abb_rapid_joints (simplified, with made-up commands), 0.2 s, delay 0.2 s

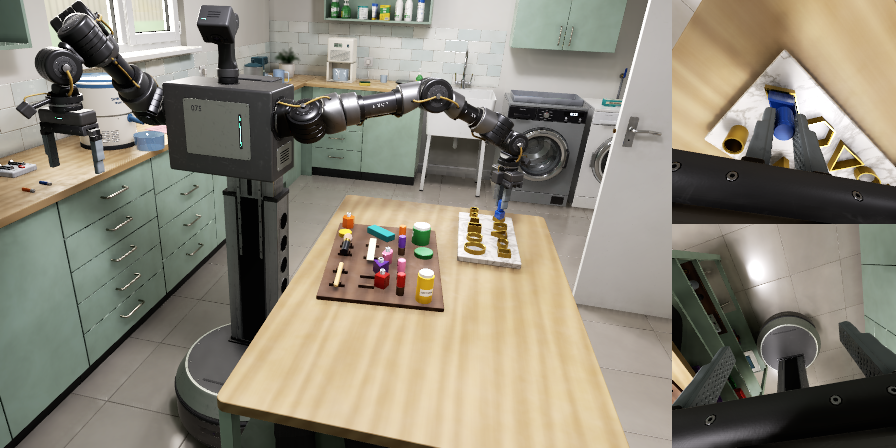R joints 132 -1 -127 67 -75 53 151, 585 -93 324, 0 0 -100, 0 -100 0, 110. L joints 56 120 -144 50 -9 57 3, -203 848 82, 0 0 -100, 82 57 0, 19. Torso joints 728. Base. Camera 1441 753 665, -88 -25 -40, -29 96 3
T_ROB_R: MoveAbsJ [131.9,-1.4,-127.1,66.8,-74.7,52.7,151.1], v10, fine, tool0;
T_ROB_R: g_MoveTo 110.0;
T_ROB_L: MoveAbsJ [55.6,120.4,-144.1,49.5,-9.3,56.7,2.7], v10, fine, tool0;
T_ROB_L: g_MoveTo 19.5;
Set_torso [728.2];
Set_base [0.0,0.0,0.0];

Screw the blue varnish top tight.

T_ROB_R: MoveAbsJ [131.8,-1.3,-126.9,66.9,-74.6,52.5,151.2], v10, fine, tool0;
T_ROB_L: MoveAbsJ [56.2,120.2,-144.8,49.2,-8.8,56.8,-52.8], v20, fine, tool0;
T_ROB_L: g_MoveTo 15.7;
Set_torso [729.2];
Set_base [-0.1,0.0,0.0];
